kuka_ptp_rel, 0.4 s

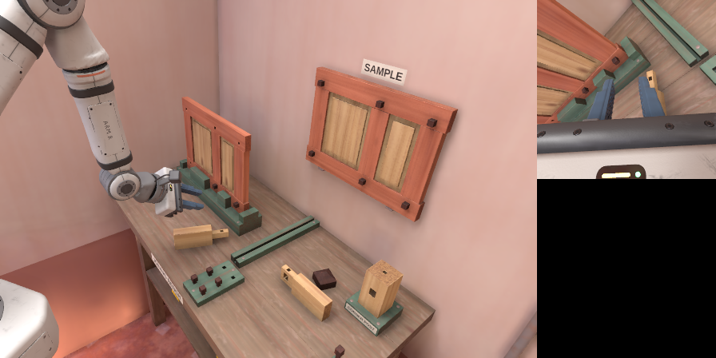R joints 10 40 134 23 -50 38, 571 -154 965, 70 -42 -57, -71 -46 -53, 30. Torso joints 608. Base. Camera -95 -546 1503, 82 24 -52, 31 -95 5

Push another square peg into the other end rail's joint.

PTP_REL {A1 7.60, A2 -5.33, A3 0.57, A4 -7.24, A5 17.02, A6 -12.65}
